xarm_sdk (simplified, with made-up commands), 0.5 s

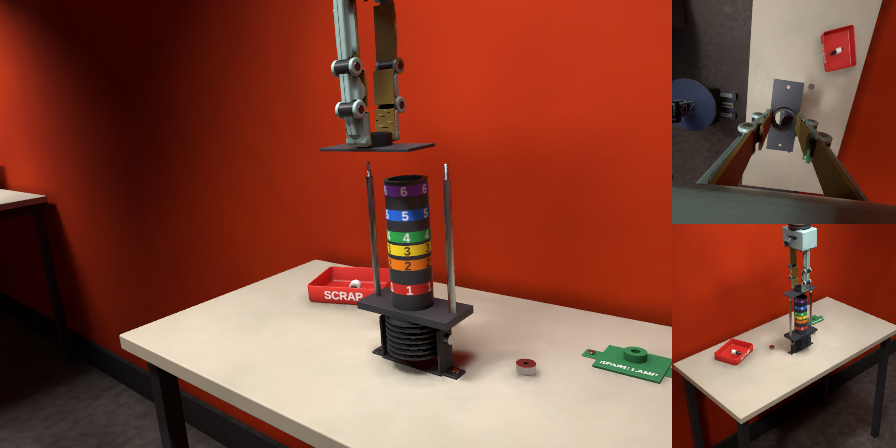R 859 247 339, -1 0 -100, 100 0 -1, 47. Camera 296 -209 378, 70 67 -22, 67 -73 -9
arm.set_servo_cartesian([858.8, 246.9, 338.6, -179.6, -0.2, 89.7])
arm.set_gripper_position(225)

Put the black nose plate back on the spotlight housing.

arm.set_servo_cartesian([882.8, 218.1, 323.7, -179.8, 0.1, 89.7])
arm.set_gripper_position(179)
